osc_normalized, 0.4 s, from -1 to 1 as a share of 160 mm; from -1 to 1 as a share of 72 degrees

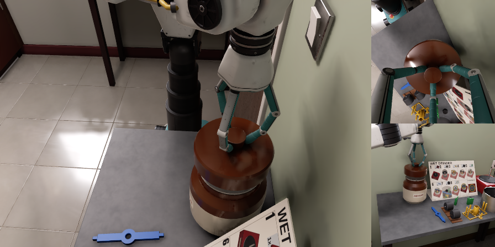R 560 237 272, 0 0 -100, 77 64 0, 33, tips 0 -23 198, 19 12 198, -20 12 199. Camera 949 233 703, -68 -16 -72, -22 98 -2

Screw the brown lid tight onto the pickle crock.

[0.004, -0.001, -0.211, 0.002, -0.006, 0.000, 0.79, 0.000, 0.000, 0.000, 0.000, 0.000, 0.000, 0.000, 0.000, 0.000]
